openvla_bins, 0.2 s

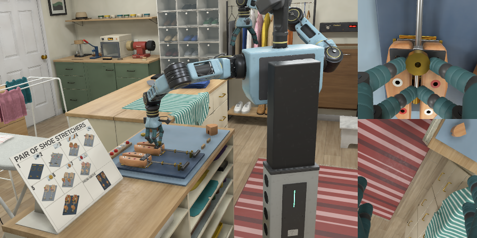R 357 -420 1980, 5 95 31, -99 8 -7, 112, tips 19 -66 131, 19 66 131, -19 66 131, -19 -66 131. L -117 111 1765, 5 95 31, -36 31 -88, 21, tips 19 19 130, 19 -18 130, -19 -6 126, -19 6 126. Base. Camera 1605, -5 -95 -31

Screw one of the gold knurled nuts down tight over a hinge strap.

128 128 128 128 128 128 255 128 128 128 128 128 128 128 128 128 128 128 128 133 127 132 133 211 155 14 128 128 128 128 128 128 128 128 128 128 128 128 128 128 128
